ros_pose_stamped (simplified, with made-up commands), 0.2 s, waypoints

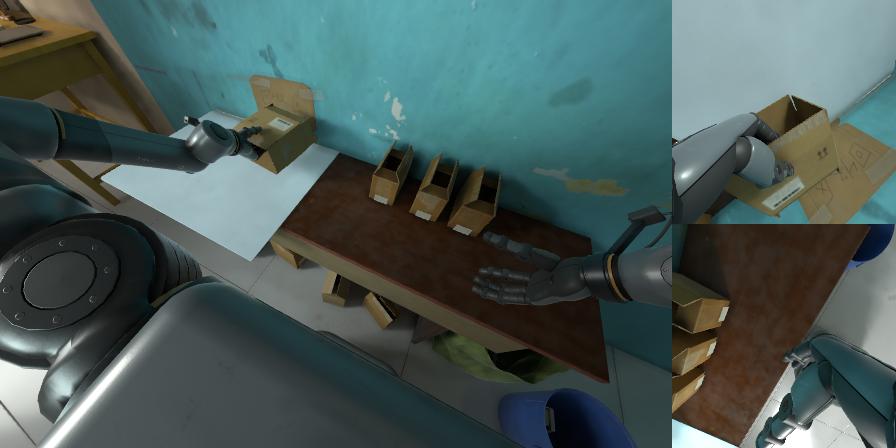R 411 -146 746, 21 90 -39, -8 -38 -92, 96, tips 17 -13 122, 29 105 124, 6 107 125, -18 107 121. L 575 533 721, 100 9 0, 2 -13 99, 0, tips 17 -41 123, 24 -54 124, 6 -53 124, -13 -51 121. Camera 114 32 1138, 51 25 -82, 44 -90 0
right_pose: {position: {x: 0.4112, y: -0.1463, z: 0.7457}, orientation: {x: -0.828, y: 0.094, z: -0.065, w: 0.549}}
right_gripper: {position: 0.0960}
right_thumb: {thumb_x: 0.0166, thumb_y: -0.0130, thumb_z: 0.1218}
right_index: {index_x: 0.0290, index_y: 0.1051, index_z: 0.1238}
right_middle: {middle_x: 0.0056, middle_y: 0.1073, middle_z: 0.1247}
right_ring: {ring_x: -0.0180, ring_y: 0.1072, ring_z: 0.1213}
left_pose: {position: {x: 0.5754, y: 0.5326, z: 0.7211}, orientation: {x: 0.512, y: 0.490, z: 0.550, w: 0.441}}
left_gripper: {position: 0.0000}
left_thumb: {thumb_x: 0.0170, thumb_y: -0.0407, thumb_z: 0.1232}
left_index: {index_x: 0.0242, index_y: -0.0544, index_z: 0.1244}
left_middle: {middle_x: 0.0056, middle_y: -0.0525, middle_z: 0.1243}
left_ring: {ring_x: -0.0129, ring_y: -0.0509, ring_z: 0.1210}

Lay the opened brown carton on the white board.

right_pose: {position: {x: 0.4111, y: -0.1464, z: 0.7457}, orientation: {x: -0.828, y: 0.094, z: -0.065, w: 0.549}}
right_thumb: {thumb_x: 0.0167, thumb_y: -0.0132, thumb_z: 0.1219}
right_index: {index_x: 0.0288, index_y: 0.1066, index_z: 0.1240}
right_middle: {middle_x: 0.0056, middle_y: 0.1075, middle_z: 0.1247}
right_ring: {ring_x: -0.0177, ring_y: 0.1063, ring_z: 0.1215}
left_pose: {position: {x: 0.5876, y: 0.5521, z: 0.6969}, orientation: {x: 0.491, y: 0.512, z: 0.569, w: 0.417}}
left_thumb: {thumb_x: 0.0218, thumb_y: -0.0676, thumb_z: 0.1102}
left_index: {index_x: 0.0232, index_y: -0.0364, index_z: 0.1163}
left_middle: {middle_x: 0.0056, middle_y: -0.0440, middle_z: 0.1199}
left_ring: {ring_x: -0.0129, ring_y: -0.0485, ring_z: 0.1196}
